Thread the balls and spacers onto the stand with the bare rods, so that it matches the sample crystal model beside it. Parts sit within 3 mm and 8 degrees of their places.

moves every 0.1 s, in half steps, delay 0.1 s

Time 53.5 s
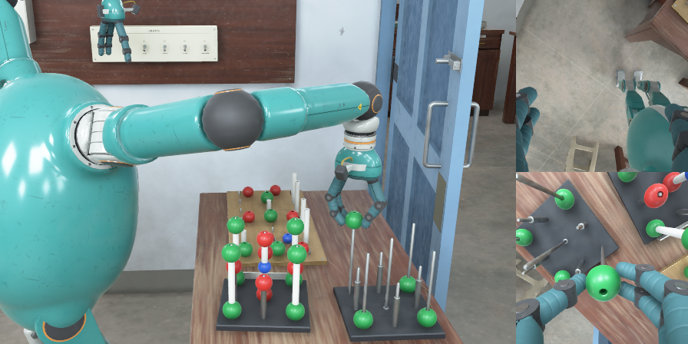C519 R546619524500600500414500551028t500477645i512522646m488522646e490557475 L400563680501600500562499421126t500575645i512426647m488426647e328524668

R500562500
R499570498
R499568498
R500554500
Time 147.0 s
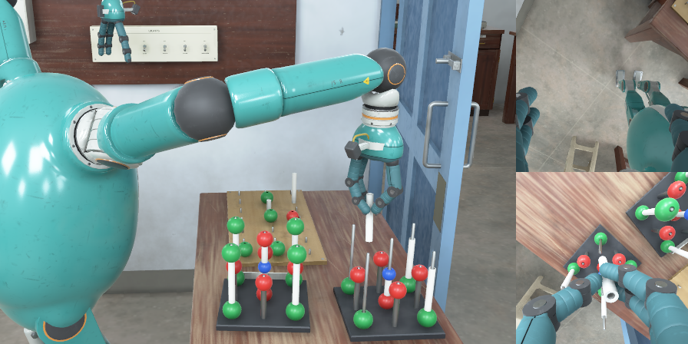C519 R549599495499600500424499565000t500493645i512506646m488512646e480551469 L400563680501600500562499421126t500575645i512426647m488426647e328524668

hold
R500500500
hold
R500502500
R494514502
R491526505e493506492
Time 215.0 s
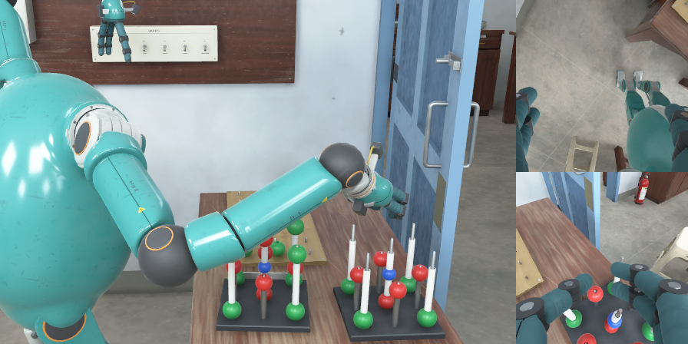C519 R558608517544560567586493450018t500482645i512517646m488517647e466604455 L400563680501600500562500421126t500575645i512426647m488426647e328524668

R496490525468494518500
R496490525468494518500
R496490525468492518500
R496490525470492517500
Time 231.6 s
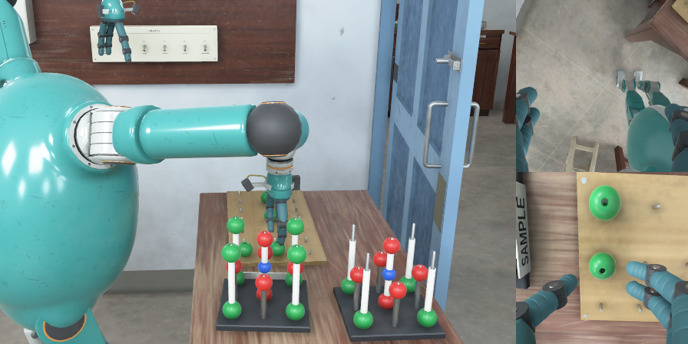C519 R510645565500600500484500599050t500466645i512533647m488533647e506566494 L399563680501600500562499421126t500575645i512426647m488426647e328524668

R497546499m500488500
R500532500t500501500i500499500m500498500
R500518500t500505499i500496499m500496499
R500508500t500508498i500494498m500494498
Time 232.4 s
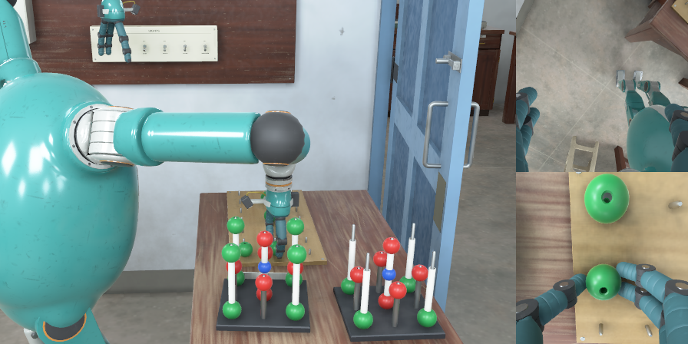C519 R510655565500600500484500599028t500477645i512522646m488522646e507570496 L400563680501600500562499421126t500575645i512426647m488426647e328524668

hold
R500496500
R500476500e497482497
R503450497
R509424490
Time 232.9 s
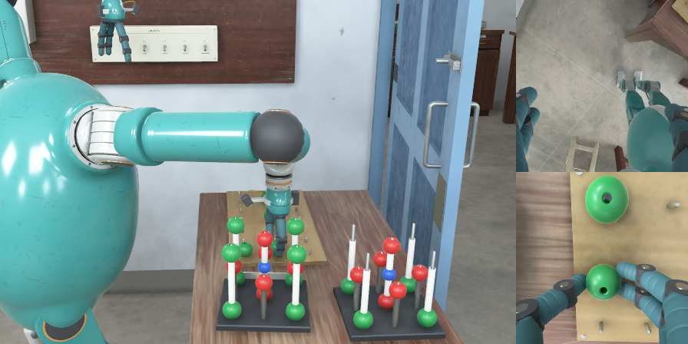C519 R510653565500600500484500599028t500477645i512522646m488522646e507568495 L400563680501600500562500421126t500575645i512426647m488426647e328524668

R519408481
R531410468
R544418457
R553430447
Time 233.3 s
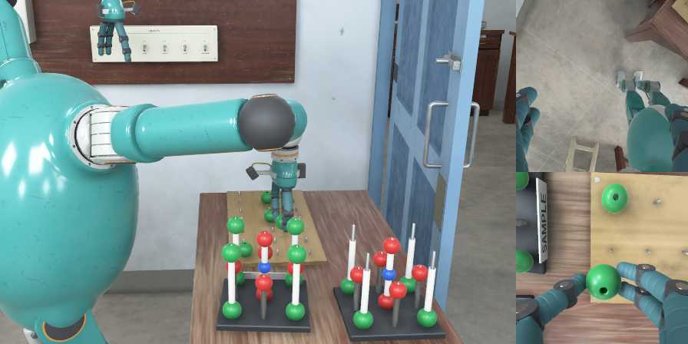C519 R514635561500600500484500599028t500477645i512522646m488522646e502561489 L399563680501600500562499421126t500575645i512426647m488426647e328524668

R560440441
R562444436
R562446436
R564450435
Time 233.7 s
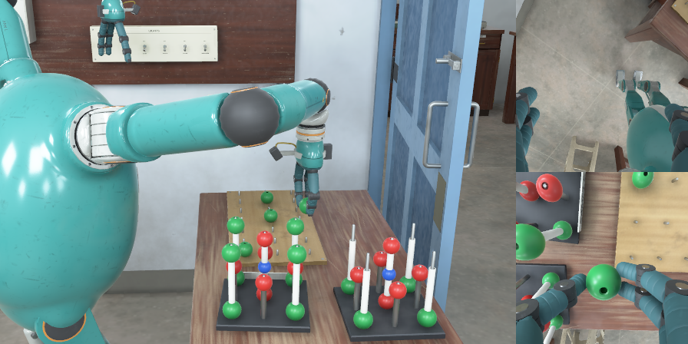C519 R527621548500600501484499599028t500477645i512522646m488522646e495557481 L400563680501600500562499421126t500575645i512426647m488426647e328524668

R565454432
R566460430
R568468429
R570476429
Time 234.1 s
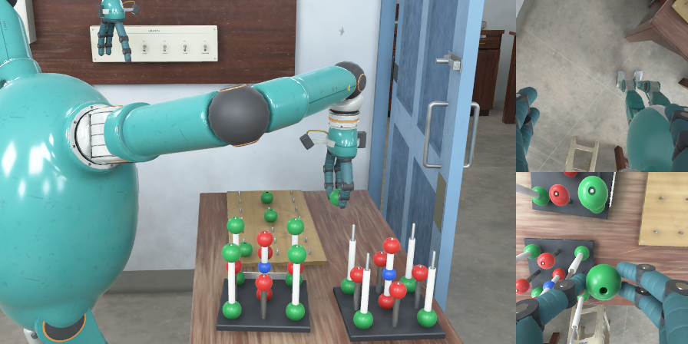C519 R541610533499600501484499599028t500477645i512522646m488522646e492555477 L399563680501600500562499421126t500575645i512426647m488426647e328524668

R571482426
R571490426e512500515
R571496426
R571498426
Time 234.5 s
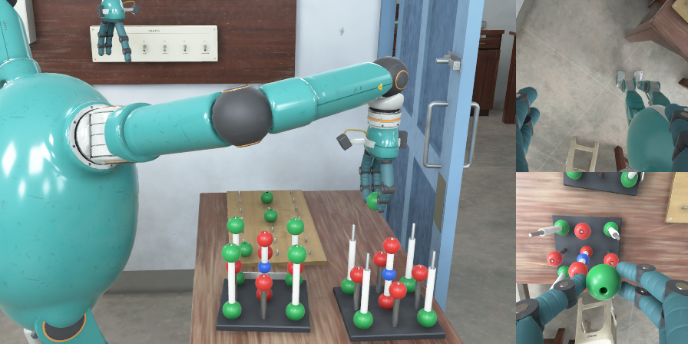C519 R557606517499600501484499599028t500477645i512522646m488522646e494556479 L399563680501600500562499421126t500575645i512426647m488426647e328524668

R571506426
R567512432497500499500
R556522442
R536528464
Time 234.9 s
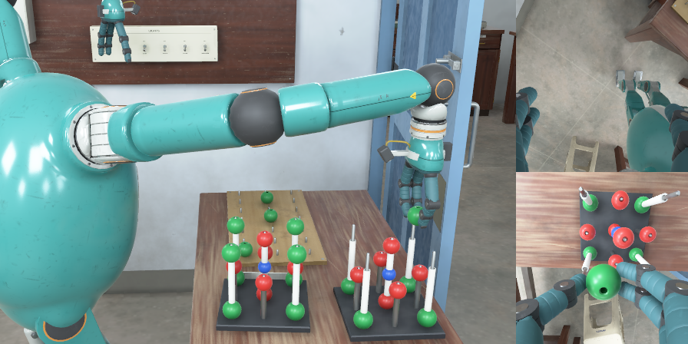C519 R573607501499600501484499599028t500477645i512522646m488522646e501559487 L400563680501600500562499421126t500575645i512426647m488426647e328524668

R519528483
R509516495
R502506499
hold
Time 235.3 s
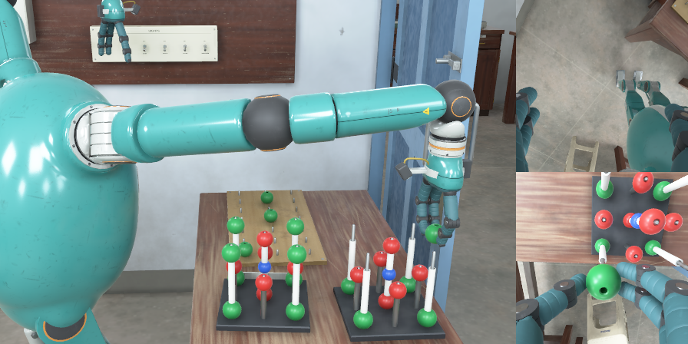C519 R578612496500600501484499599028t500477645i512522646m488522646e504562492 L400563680501600500562499421126t500575645i512426647m488426647e328524668

R500500500
hold
R502510499
R502520499
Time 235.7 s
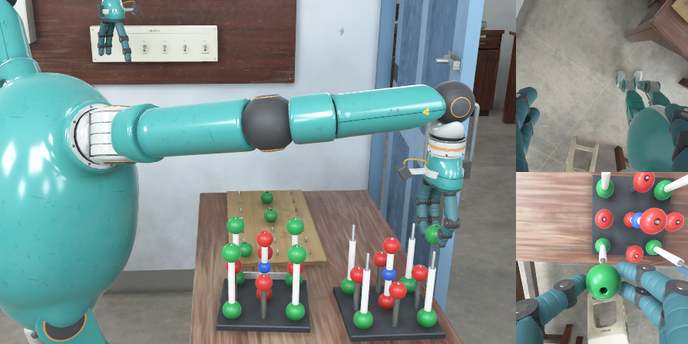C519 R578612496500600500484500599028t500477645i512522646m488522646e504562492 L400563680501600500562499421126t500575645i512426647m488426647e328524668

R500524500
R500526500
R500528500
R500528500
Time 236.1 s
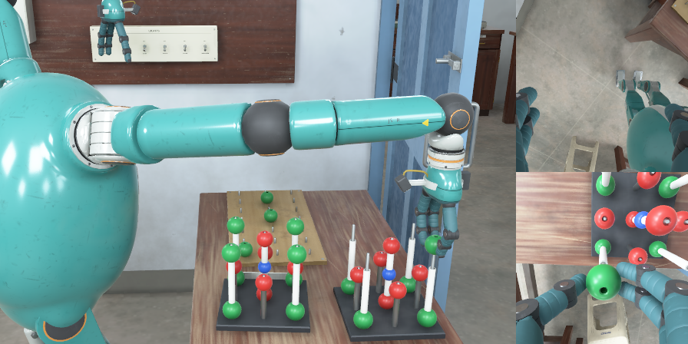C519 R578618496500600500484500599028t500477645i512522646m488522646e504564491 L400563680501600500562499421126t500575645i512426647m488426647e328524668

R500528500
R499528498
R499516498
R500504500
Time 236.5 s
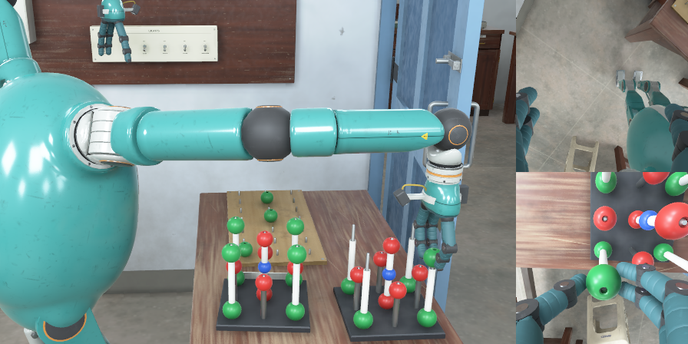C519 R578624496500600500484500599028t500477645i512522646m488523646e504566490 L400563680501600500562499421126t500575645i512426647m488426647e328524668

R500500500
hold
Rt500505498i500496499m500495499
R500502500t500502500i500499500m500498500
R500504500t500499500i500501500m500501500
Rt500498500i500502500m500502500
Rt500497500i500503500m500503500
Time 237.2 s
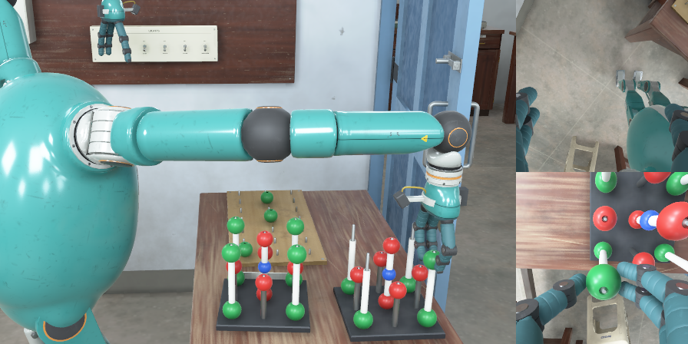C519 R578625496500600500484500599030t500476645i512524646m488524647e504567490 L400563680501600500562499421126t500575645i512426647m488426647e328524668

R500496500t500496500i500504500m500504500
R500488500t500492500i500508500m500508500
R499468503t500492500
R493452511e494474500
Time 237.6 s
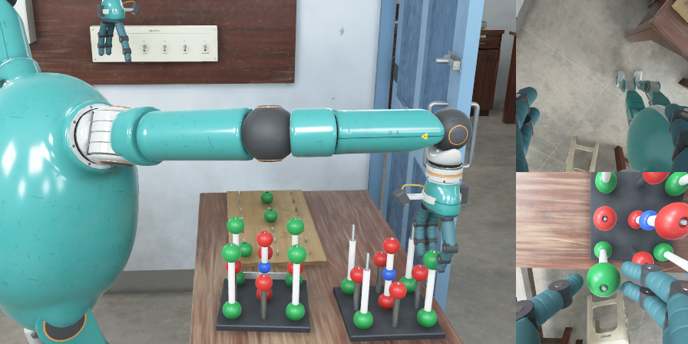C519 R578623496500600500484500599042t500470645i512529646m488529647e504566490 L400563680501600500562500421126t500575645i512426647m488426647e328524668

R475454538
R458464568m500501500
R449482584
R447494589
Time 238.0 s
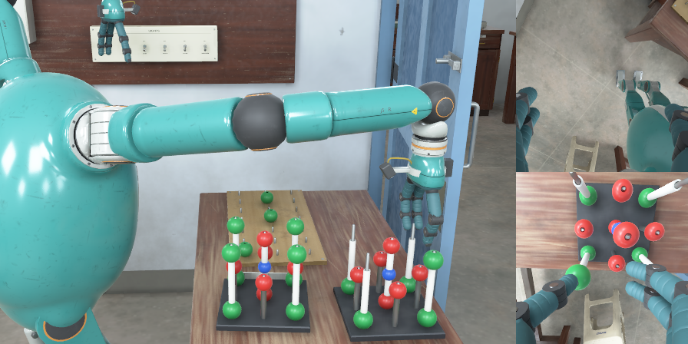C519 R572614506500600500484500599049t500466645i512532646m488532647e501560487 L399563680501600500562499421126t500575645i512426647m488426647e328523667

R445500591
R445500591
R445500591
R445500591
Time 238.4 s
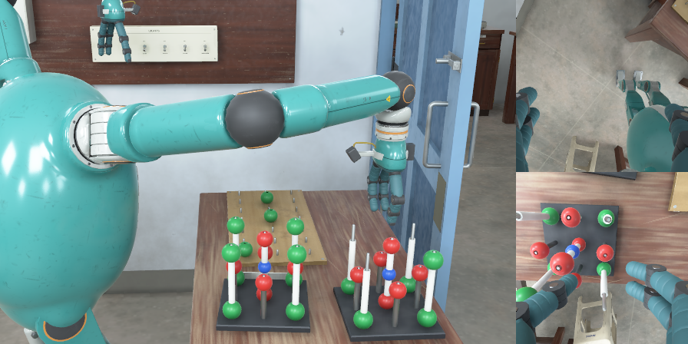C519 R559614526500600499484501599049t500466645i512532646m488533647e498558484 L400563680501600500562500421126t500575645i512426647m488426647e328523668

R445502591e507492514
R445508591
R445512591
R447518589
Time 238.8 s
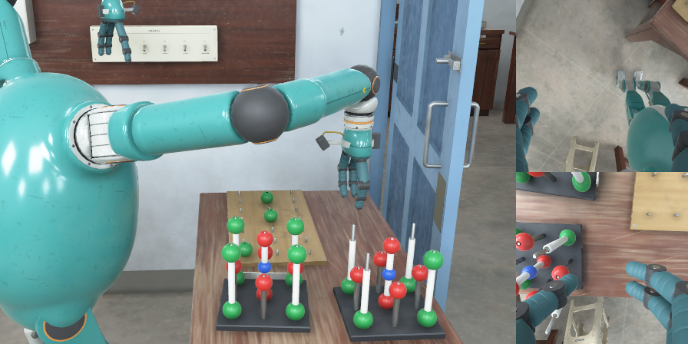C519 R547615546500600499484501599049t500466645i512532646m488533647e500557487 L399563680501600500562500421126t500575645i512426647m488426647e328523668

R446524587
R447532584
R449538584
R449542584e525512553
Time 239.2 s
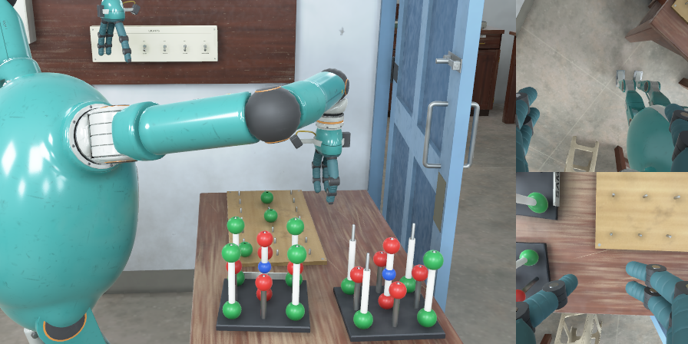C519 R535621565500600499484501599049t500466645i512532646m488533647e505560496 L399563680501600500562500421126t500575645i512426647m488426647e328523668

R449544584e524514557
R448544582e523516564
R450544581
R450544581502498499500
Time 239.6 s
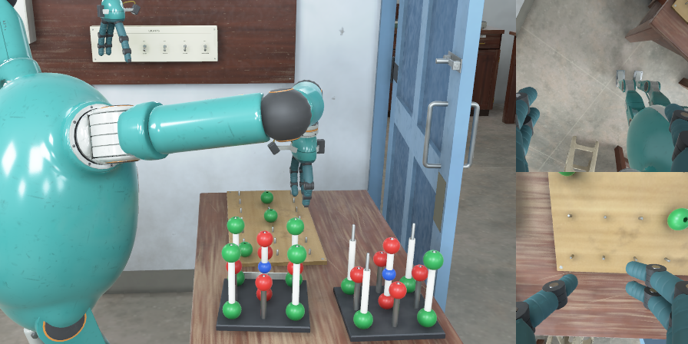C519 R523630584500600499484501599049t500466645i512532646m488533647e511563509 L399563680501600500562500421126t500575645i512426647m488426647e328524668

R448548580
R450546581
R453542576
R458538568e501520570
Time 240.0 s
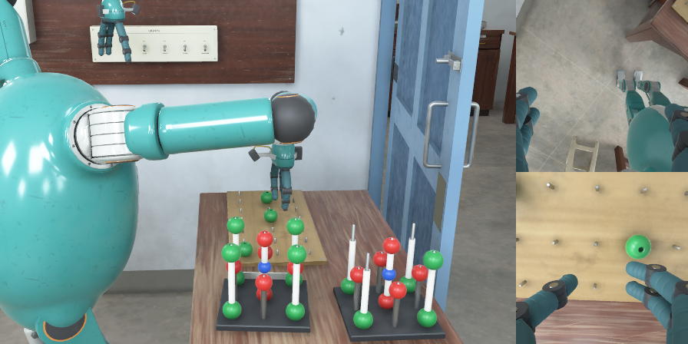C519 R512640602500600500483500599049t500466645i512532646m488533647e514569526 L400563680501600500562500421126t500575645i512426647m488426647e328523668

R469528549
R480516533
R491508516
hold
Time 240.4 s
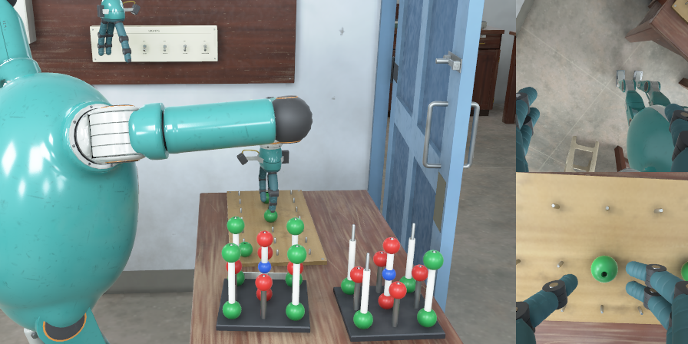C519 R506646611500600500483500599049t500466645i512532646m488533647e514573538 L399563680501600500562500421126t500575645i512426647m488426647e328524668

hold
hold
R504522499t500508500i500492500m500492500
R506544498t500511500i500489500m500488500
R504544499t500512500i500489500m500488500
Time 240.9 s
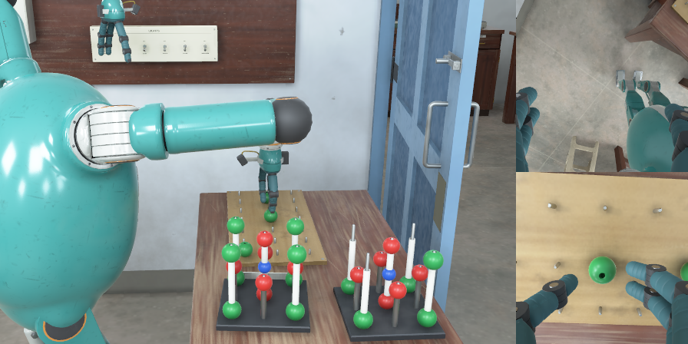C519 R507648611500600500483500599047t500467645i512531646m488532647e514574539 L399563680501600500562499421126t500575645i512426647m488426647e328524668

R502530499t500502500i500498500m500498500
R500516500t500505499i500496499m500496499
R499510498t500507498i500494499m500494498
hold
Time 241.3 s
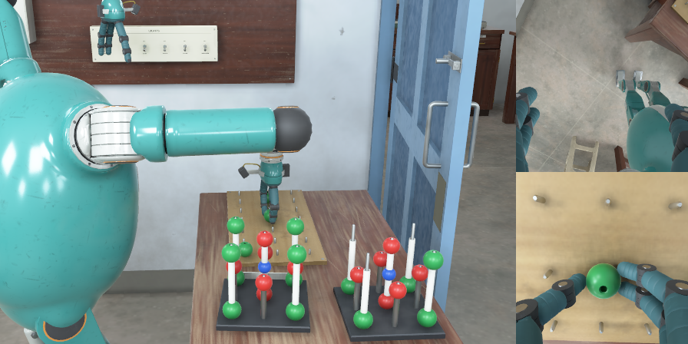C519 R507655611500600500483500599031t500476645i512524646m488524647e514578539 L399563680501600500562499421126t500575645i512426647m488426647e328524668

Rt500508498i500494499m500493498
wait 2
Ri500494498
R500496500
R500476500
R503452497t500506499i500495499m500494499
